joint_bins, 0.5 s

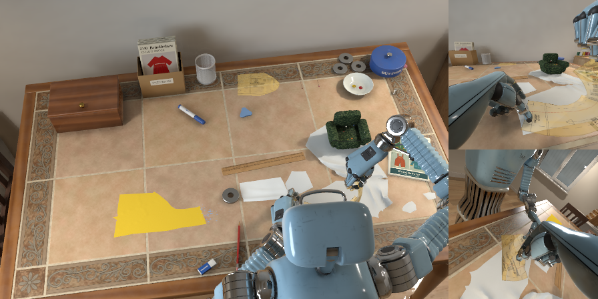R joints 52 68 -29 90 116 -98 -73, 452 -239 133, -3 -19 -98, -31 94 -17, 0, tips 18 80 126, 18 95 128, 7 69 81, -10 64 58, -22 62 51. L joints 12 22 -42 127 -11 -55 76, 454 -60 17, 9 -64 -77, -99 -1 -10, 20, tips 16 -58 127, 16 -121 127, 7 -69 82, -9 -63 72, -20 -61 63. Torso joints 305. Camera -344 242 1575, 57 -4 -82, -12 -99 -4

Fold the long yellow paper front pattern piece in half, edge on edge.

128 128 128 128 128 128 128 0 128 128 128 128 128 128 128 128 128 128 128 128 128 128 128 109 95 119 127 62 100 151 55 128 129 129 128 128 128 128 128 128 128 128 128 128 128 128 128
